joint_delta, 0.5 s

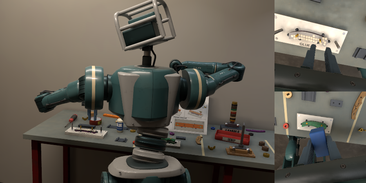R joints 114 63 -97 139 -73 91 -105, 292 -210 1027, 1 0 -100, 1 -100 0, 30. L joints 58 44 -58 106 71 -104 33, 445 206 903, 0 -1 -100, -35 -94 1, 22. Torso joints 384. Base. Camera -1063 243 1388, 96 -18 -21, -18 -98 5

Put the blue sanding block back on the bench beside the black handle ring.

R500502500500500500498491 L500499500500499499501500 B489467530
